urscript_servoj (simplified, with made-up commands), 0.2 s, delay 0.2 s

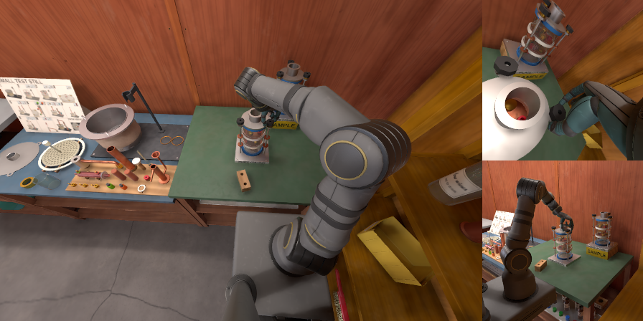R joints 19 17 52 97 -51 81 106, 475 80 228, 0 0 -100, 47 -88 0, 22, tips 11 16 104, 15 64 105, 5 37 53. Torso joints 507. Base. Camera 9 163 666, 54 3 -84, 6 -100 0
servoj([0.3304, 0.2880, 0.9012, 1.6864, -0.8854, 1.4111, 1.8462])
rq_move(185)
set_thumb([0.011, 0.016, 0.104])
set_index([0.015, 0.064, 0.105])
set_middle([0.005, 0.037, 0.053])
set_torso([0.507])
set_base([0.000, 0.000, 0.0000])

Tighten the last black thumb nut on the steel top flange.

servoj([0.3801, 0.2313, 0.9185, 1.7392, -0.8651, 1.3149, 1.7449])
rq_move(183)
set_thumb([0.012, 0.014, 0.104])
set_index([0.013, 0.063, 0.105])
set_middle([0.005, 0.036, 0.062])
set_base([0.000, 0.000, -0.0003])
